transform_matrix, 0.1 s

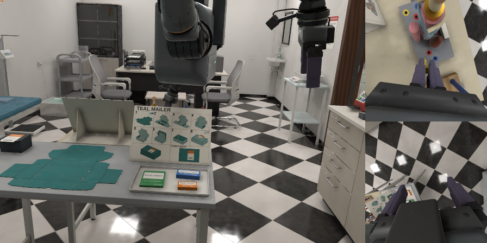R 374 -359 581, 12 19 -97, 2 -98 -19, 94. L -293 768 153, -32 12 -94, 35 94 0, 11. Base. Camera 240 -1185 681, -20 94 -28, 97 22 4
right matrix: 0.992 0.020 0.124 0.374 -0.004 -0.982 0.191 -0.359 0.125 -0.190 -0.974 0.581; gripper: 0.094
left matrix: -0.883 0.346 -0.317 -0.293 0.324 0.938 0.122 0.768 0.340 0.005 -0.940 0.153; gripper: 0.011
base: 0.000 0.000 0.000

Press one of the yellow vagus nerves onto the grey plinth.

left matrix: -0.883 0.347 -0.317 -0.293 0.324 0.938 0.123 0.769 0.340 0.006 -0.940 0.153; gripper: 0.000
